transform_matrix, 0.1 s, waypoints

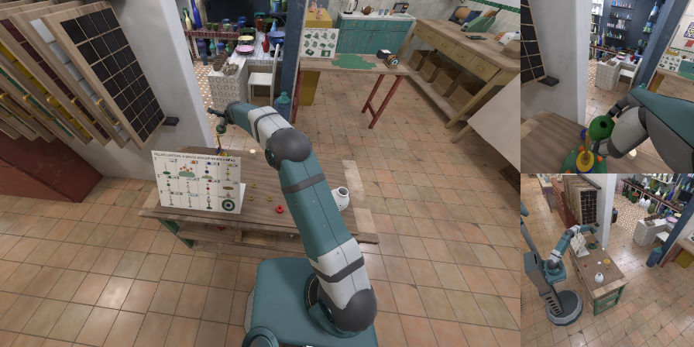R 698 456 311, 0 50 -87, 100 -1 0, 28, tips 15 17 125, 15 74 125, 6 45 63. Base. Head 7 52. Camera 15 182 847, 61 7 -79, 12 -99 0
matrix: 0.007 1.000 0.004 0.698 0.866 -0.008 0.500 0.456 0.500 0.000 -0.866 0.311; gripper: 0.028; thumb: 0.015 0.017 0.125; index: 0.015 0.074 0.125; middle: 0.006 0.045 0.063
base: 0.000 0.000 0.000
head: 0.119 0.903

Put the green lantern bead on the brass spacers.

matrix: 0.018 1.000 0.011 0.702 0.864 -0.021 0.503 0.482 0.503 0.001 -0.864 0.307; gripper: 0.013; thumb: 0.016 0.032 0.122; index: 0.017 0.060 0.123
base: 0.000 0.000 -0.001
head: 0.109 0.902
